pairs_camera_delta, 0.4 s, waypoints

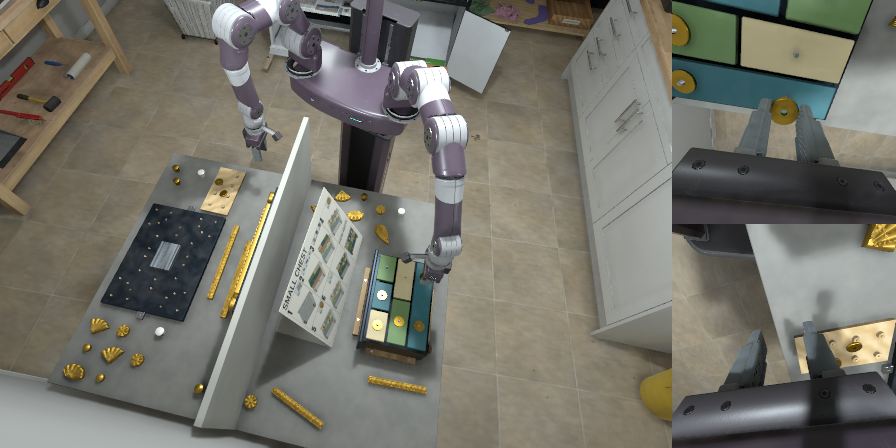R -282 -266 1408, -3 50 87, -25 84 -49, 43. L 278 160 1160, -3 48 87, 22 -85 48, 30. Base. Camera 1255, 3 -49 -87

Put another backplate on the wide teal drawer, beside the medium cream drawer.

R: position x=+0 y=+0 z=+0 | L: position x=+10 y=-2 z=+4 rotation rx=-0.5 ry=-0.8 rz=+0.5 grip=-3 | base forward=+0 left=+0 turn_left=+0.0
